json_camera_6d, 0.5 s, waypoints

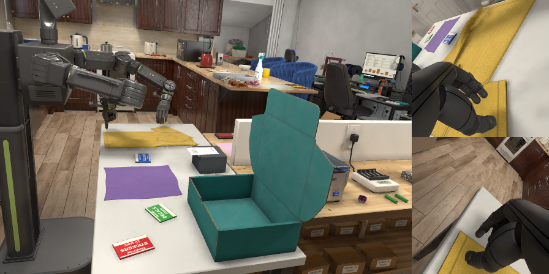R -496 -57 1555, -10 94 32, -27 -34 90, 12, tips 13 22 104, 13 57 105, 5 36 62, -8 34 56, -17 33 50. L -254 -89 1726, -10 95 29, 14 -27 95, 26, tips 12 -20 105, 18 -59 106, 4 -59 105, -11 -59 102, -23 -60 92. Base. Camera 1302, 9 -95 -31
{"right": {"position": [-0.496, -0.057, 1.555], "rotation": [-0.957, 0.000, -0.289, -0.272, -0.335, 0.902], "gripper": 0.012, "thumb": [0.013, 0.022, 0.104], "index": [0.013, 0.057, 0.105], "middle": [0.005, 0.036, 0.062], "ring": [-0.008, 0.034, 0.056], "little": [-0.017, 0.033, 0.050]}, "left": {"position": [-0.254, -0.089, 1.726], "rotation": [-0.985, -0.139, 0.105, 0.140, -0.273, 0.952], "gripper": 0.026, "thumb": [0.012, -0.020, 0.105], "index": [0.018, -0.059, 0.106], "middle": [0.004, -0.059, 0.105], "ring": [-0.011, -0.059, 0.102], "little": [-0.023, -0.060, 0.092]}, "base": [0.000, 0.000, 0.000]}

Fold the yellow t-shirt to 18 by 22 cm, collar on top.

{"right": {"position": [-0.497, -0.056, 1.558], "rotation": [-0.956, 0.001, -0.292, -0.275, -0.340, 0.899], "gripper": 0.015, "thumb": [0.013, 0.020, 0.105], "index": [0.013, 0.059, 0.105], "middle": [0.005, 0.036, 0.063], "ring": [-0.009, 0.034, 0.056], "little": [-0.018, 0.033, 0.050]}, "left": {"position": [-0.252, -0.088, 1.726], "rotation": [-0.984, -0.136, 0.114, 0.148, -0.280, 0.949], "gripper": 0.026, "thumb": [0.011, -0.020, 0.105], "index": [0.018, -0.059, 0.106], "middle": [0.003, -0.059, 0.105], "ring": [-0.011, -0.059, 0.102], "little": [-0.023, -0.060, 0.092]}, "base": [0.000, 0.000, 0.000]}
